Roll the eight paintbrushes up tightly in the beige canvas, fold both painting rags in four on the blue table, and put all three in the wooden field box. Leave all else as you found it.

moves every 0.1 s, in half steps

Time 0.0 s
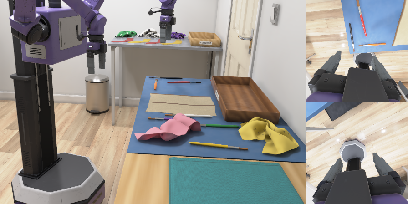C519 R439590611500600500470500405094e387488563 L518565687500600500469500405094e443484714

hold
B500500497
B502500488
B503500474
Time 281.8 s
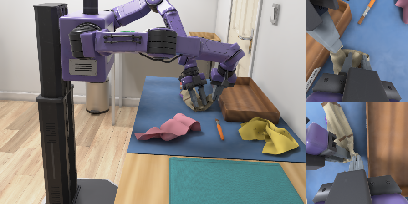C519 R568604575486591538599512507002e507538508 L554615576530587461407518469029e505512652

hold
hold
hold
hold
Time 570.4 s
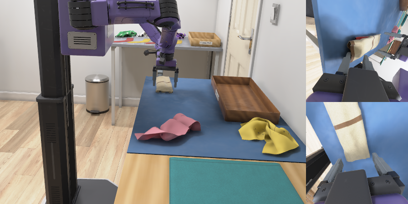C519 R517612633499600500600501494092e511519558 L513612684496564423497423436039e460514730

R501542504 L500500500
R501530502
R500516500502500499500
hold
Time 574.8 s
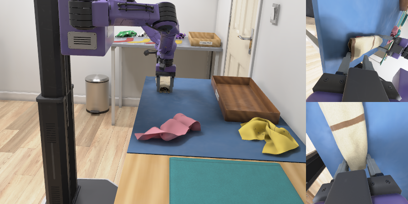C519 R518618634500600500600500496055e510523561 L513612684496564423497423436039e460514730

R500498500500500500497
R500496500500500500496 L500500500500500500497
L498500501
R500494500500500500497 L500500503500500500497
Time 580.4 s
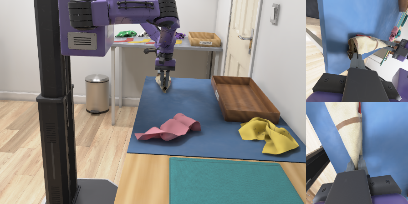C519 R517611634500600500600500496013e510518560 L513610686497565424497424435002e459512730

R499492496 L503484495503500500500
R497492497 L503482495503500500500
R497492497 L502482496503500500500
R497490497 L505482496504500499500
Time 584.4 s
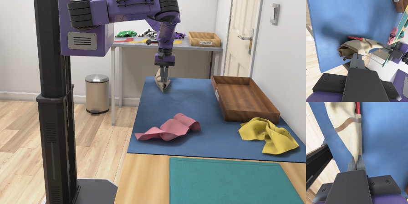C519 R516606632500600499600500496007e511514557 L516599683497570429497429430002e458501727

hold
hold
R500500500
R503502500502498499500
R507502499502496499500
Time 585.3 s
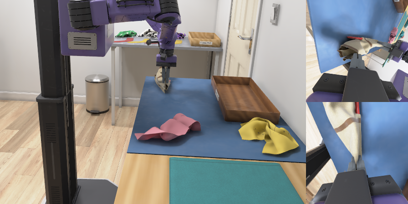C519 R518607632500600500600500499007e511515557 L516599683497570429497429430002e459501728

R517508498500490500500e503522497 L502502499
R519508497500490500500e503522497 L502502499
R520510499500490500500e502520496 L503502500
R520510499500490500500e500514497 L503502500
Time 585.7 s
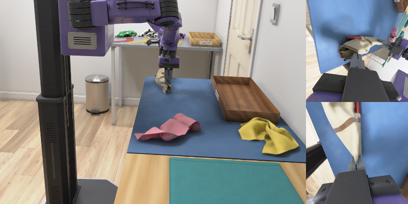C519 R521608632500600500600500505007e511518557 L516599683497570429497429430002e459501728

R520510499500490500500
R518510500500490500500 L500502500
R520510499500492500500 L500502500
R520510499500492500500 L502502499
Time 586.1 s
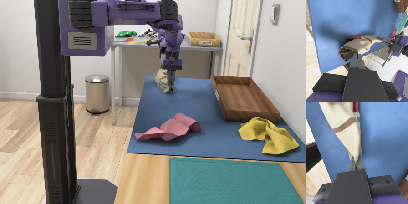C519 R525610632500600500599500511007e511521557 L517600683497570429497429430002e459502728

R520508499500490500500 L503502500
R518508500502490499500 L503502500
R520506501502490499500
R520506501500490500500 L502502499
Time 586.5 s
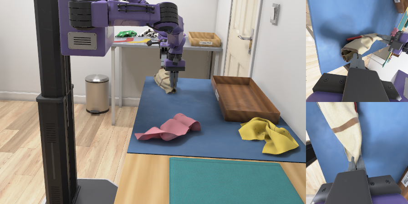C519 R528611632500600500599500516007e511522557 L517600683497570429497429430002e459502728

R518506500500490500500 L502502499
R516506500500492500500
R514504501500494500500
R511502501499496498500
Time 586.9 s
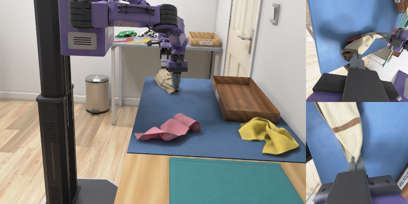C519 R531612632500600500598500522007e511524558 L517600683497570429497429430002e460502728

R508500501499496498500 L500502500
hold
hold
hold
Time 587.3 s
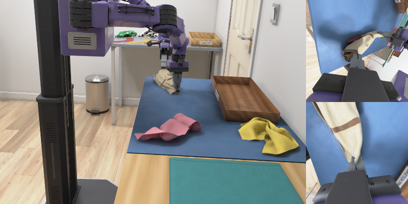C519 R532612633500600500597500523007e510524558 L517601683497570429497429430002e460503728

L502498499
hold
hold
hold
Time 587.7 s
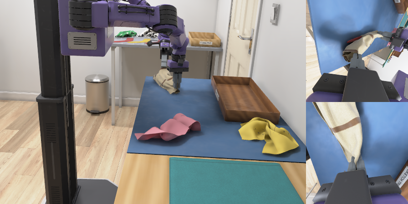C519 R532612633500600500597500523007e510524558 L517601683497570429497429430002e460503728

hold
hold
hold
hold
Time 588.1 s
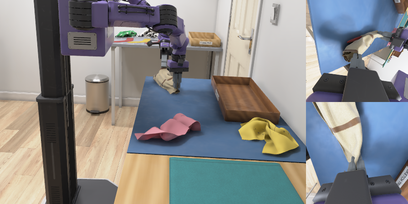C519 R532612633500600500597500523007e510524558 L517601683497570429497429430002e460503728

hold
hold
hold
hold
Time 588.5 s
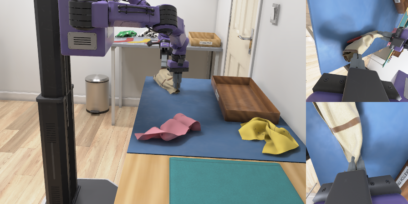C519 R532612633500600500597500523007e510524558 L517601683497570429497429430002e460503728

hold
hold
hold
hold
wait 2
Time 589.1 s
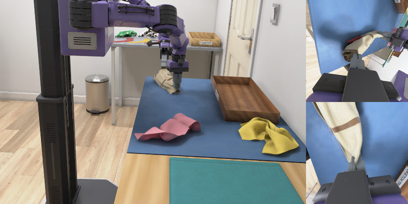C519 R532612633500600500597500523007e510524558 L517600683497570429497429430002e460503728

R500502500500500500508
hold
hold
hold
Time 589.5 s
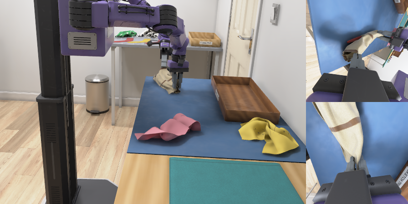C519 R532613633500600500597500523015e510525559 L517601683497570429497429430002e460503728

R499498498500500500507
hold
hold
R500500500
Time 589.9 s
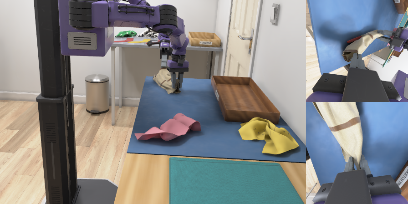C519 R532612632500600500597500523022e510524558 L517600683497570429497429430002e460503728

R502500499
R503500495
R507498486
R509496477
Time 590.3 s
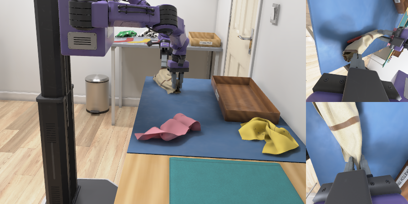C519 R532612632500600499597500523022e511524558 L517601683497570429497429430002e460503728

R511494470
R507492465e508494461
R501492465e508494461
R491494468501498502500e508494464
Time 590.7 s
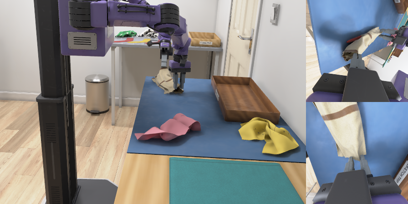C519 R534611626500600500597500523022e512523552 L517600683497570429497429430002e460503728

R482496473
R473496481
R468498494500498500500
R467504505500496500500
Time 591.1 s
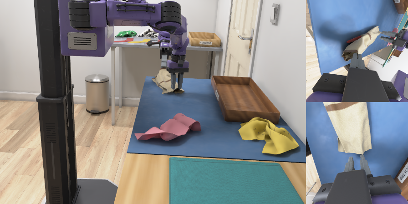C519 R530611623500600500597500524022e513521548 L517600683497570429497429430002e460503728

R471510515
R477514523
R484514522498498501500
R490510519
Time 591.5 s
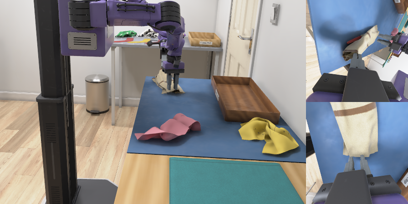C519 R526613626500600500597500526022e512521551 L517601683497570429497429430002e460503728

R494506511500498500500
R497504505
hold
hold
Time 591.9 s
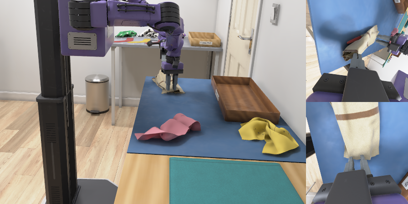C519 R525614627500600500596500527022e512522553 L517600683497570429497429430002e460503728

hold
hold
hold
hold
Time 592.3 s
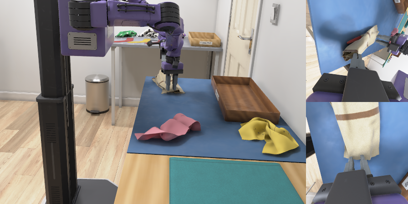C519 R525614627500600500596500527022e512522553 L517601683497570429497429430002e460503728

hold
hold
hold
hold
